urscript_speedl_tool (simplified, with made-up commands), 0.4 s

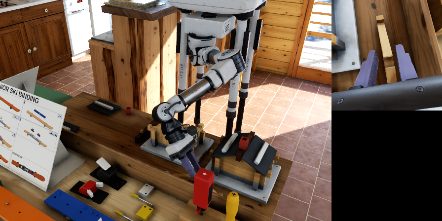R 98 689 744, 48 75 -45, -51 -18 -84, 30. Base. Camera 750, 0 52 86, 100 0 0

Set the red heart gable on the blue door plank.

speedl(in_tool([-0.054, -0.015, 0.065, 0.00, 0.01, 0.00]), a=5)
rq_move(186)
set_base([0.000, 0.000, 0.000])
